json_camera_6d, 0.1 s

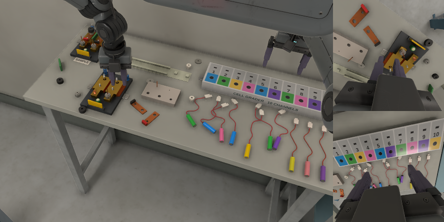R 359 -142 953, -2 64 77, 94 27 -20, 94. L -157 -101 1018, -2 63 77, -100 0 -3, 26. Base. Camera 819, 2 -64 -77
{"right": {"position": [0.359, -0.142, 0.953], "rotation": [0.331, -0.721, 0.609, 0.943, 0.268, -0.195], "gripper": 0.094}, "left": {"position": [-0.157, -0.101, 1.018], "rotation": [0.013, 0.773, -0.634, -1.000, -0.005, -0.026], "gripper": 0.026}, "base": [0.000, 0.000, 0.000]}

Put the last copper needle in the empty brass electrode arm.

{"right": {"position": [0.359, -0.142, 0.953], "rotation": [0.331, -0.721, 0.609, 0.943, 0.268, -0.195], "gripper": 0.094}, "left": {"position": [-0.125, -0.108, 1.029], "rotation": [0.400, 0.712, -0.577, -0.916, 0.293, -0.273], "gripper": 0.026}, "base": [0.000, 0.000, 0.000]}
